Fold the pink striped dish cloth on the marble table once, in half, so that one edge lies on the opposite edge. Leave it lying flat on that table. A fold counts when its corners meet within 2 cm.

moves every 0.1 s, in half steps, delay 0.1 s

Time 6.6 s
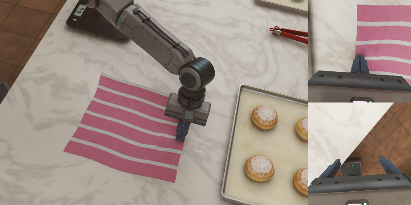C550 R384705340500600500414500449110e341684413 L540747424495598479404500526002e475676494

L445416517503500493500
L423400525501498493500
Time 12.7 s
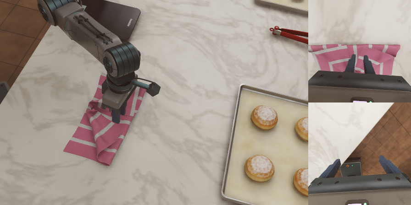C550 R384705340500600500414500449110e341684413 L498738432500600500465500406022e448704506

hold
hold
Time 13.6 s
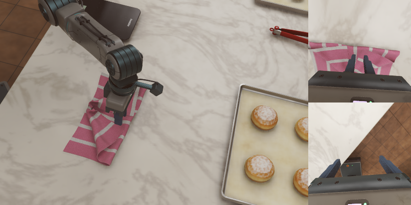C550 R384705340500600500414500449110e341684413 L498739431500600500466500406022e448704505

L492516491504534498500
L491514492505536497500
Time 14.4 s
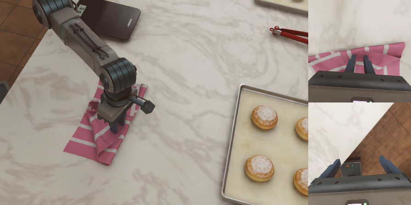C550 R384705340500600500414500449110e341684413 L496746429503600504444505417022e445704502

L499506502
hold
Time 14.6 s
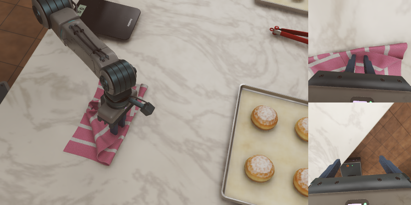C550 R384705340500600500414500449110e341684413 L497747429503600504444505417022e445704502

L499502502500500500494
hold
hold
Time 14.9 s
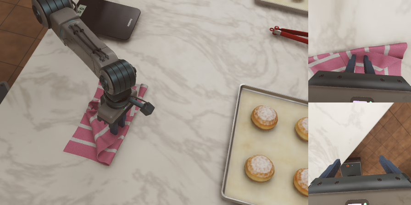C550 R384705340500600500414500449110e341684413 L497747429503600504444505417022e445704502

hold
hold
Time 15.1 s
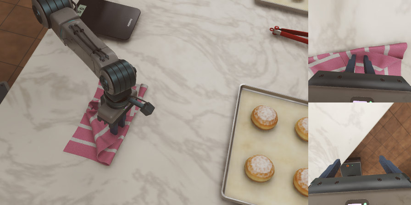C550 R384705340500600500414500449110e341684413 L496747429503600503444504418016e445704502

L499500504501500498494
hold
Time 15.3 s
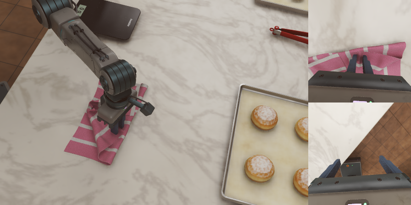C550 R384705340500600500414500449110e341684413 L496747429503600503444505418010e445704502

L499500504501500498497
hold
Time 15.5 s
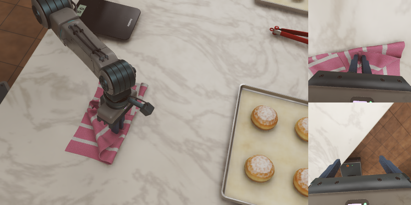C550 R384705340500600500414500449110e341684413 L496747429503600504444505418005e445704502

L500500503502500501497
hold
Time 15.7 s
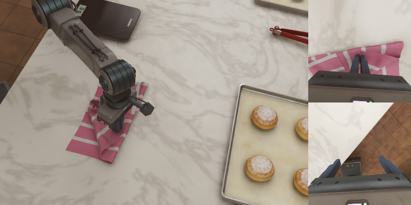C550 R384705340500600500414500449110e341684413 L496747429504600504444505418002e445704502

hold
L500500503500498500500
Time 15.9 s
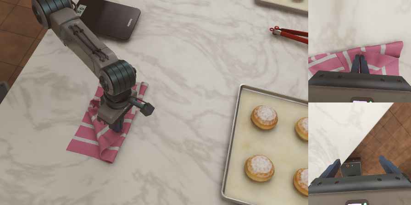C550 R384705340500600500414500449110e341684413 L496747429503600504443505418002e445704502

hold
L499500504500498500504
L499500504500500500500
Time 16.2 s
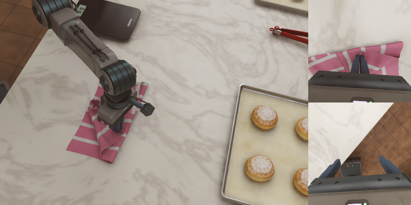C550 R384705340500600500414500449110e341684413 L496747429503600504444505417002e445704502

hold
hold
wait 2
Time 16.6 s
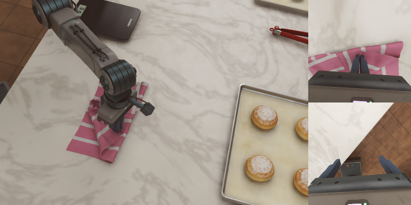C550 R384705340500600500414500449110e341684413 L496747429503600504444505417002e445704502

hold
L497488500
L494476501
L490460497
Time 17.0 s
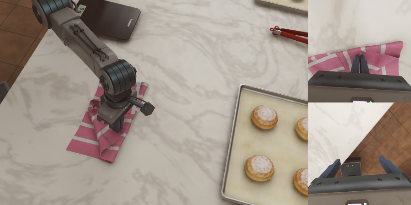C550 R384705340500600500414500449110e341684413 L496746429503600504444505417002e445704502

L488452496
L488460496
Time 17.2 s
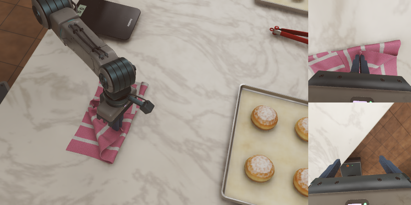C550 R384705340500600500414500449110e341684413 L496743429503600504444505417002e445704501

L493474499
hold
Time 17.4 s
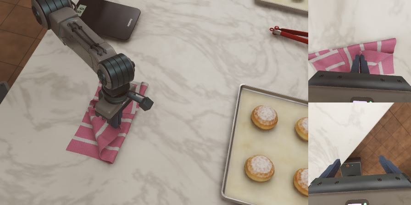C550 R384705340500600500414500449110e341684413 L495741428503600504444505417002e445704501

L499494502
hold
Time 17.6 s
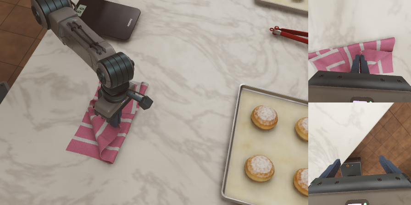C550 R384705340500600500414500449110e341684413 L495740428503600504444505417002e445704501

hold
hold
L484486495496516502500
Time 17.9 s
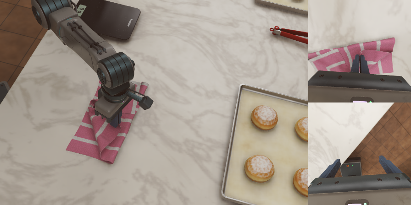C550 R384705340500600500414500449110e341684413 L495740428503600504444505417002e445704501

L470474486493532505500
L452464477493544505500
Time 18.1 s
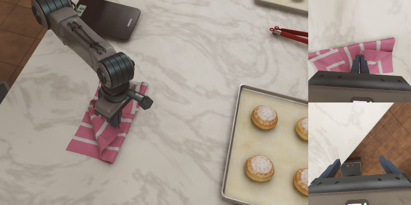C550 R384705340500600500414500449110e341684413 L495740428503600504443505418002e444704501

L441462471495548506500
L434470467497550503500
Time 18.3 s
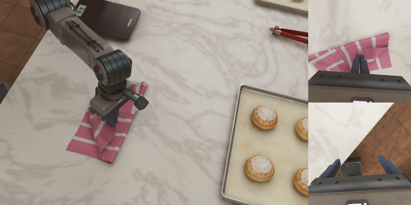C550 R384705340500600500414500449110e341684413 L491737426501600501431501427002e442704499

L434482467499552502500
L434504467500552500500
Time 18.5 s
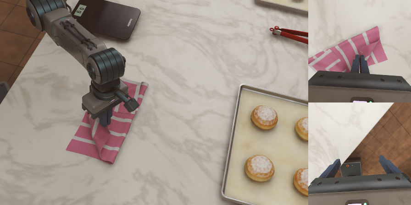C550 R384705340500600500414500449110e341684413 L487735424500600500424500434002e440704498

L437522470500552500500
L443536472500552500500
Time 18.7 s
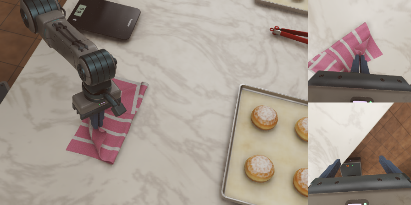C550 R384705340500600500414500449110e341684413 L481735420500600500414500449002e434705495

L448544476500552500500
L455548479500552500500
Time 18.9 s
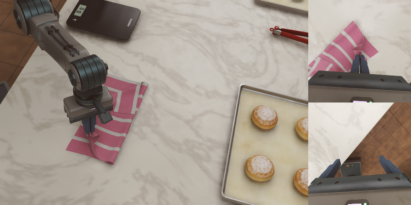C550 R384705340500600500414500449110e341684413 L476738418500600500408500462002e430706494

L464546484500548500500
L478532490500534500500
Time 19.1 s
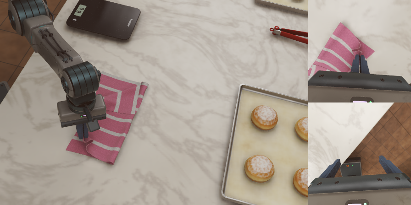C550 R384705340500600500414500449110e341684413 L473742416500600500403500475002e428706493

L488516496500520500523
hold
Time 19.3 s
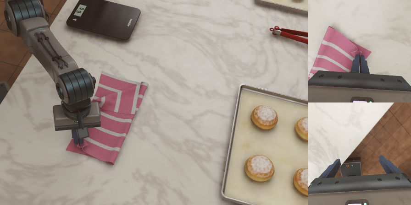C550 R384705340500600500414500449110e341684413 L471745415500600500401500485002e427706493

hold
hold
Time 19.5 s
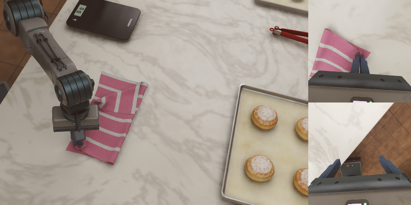C550 R384705340500600500414500449110e341684413 L471745415500600500401500487002e426706493

hold
hold
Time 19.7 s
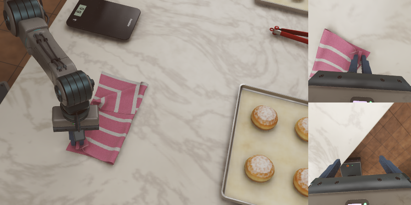C550 R384705340500600500414500449110e341684413 L471745415500600500401500487025e426706493

L496498502
L487498500
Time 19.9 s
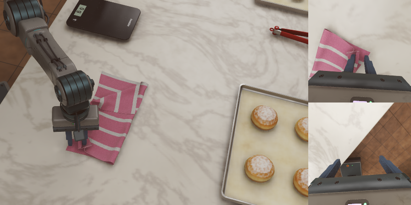C550 R384705340500600500414500449110e341684413 L471745415500600500401500487025e426706493

L474500497
L464500497
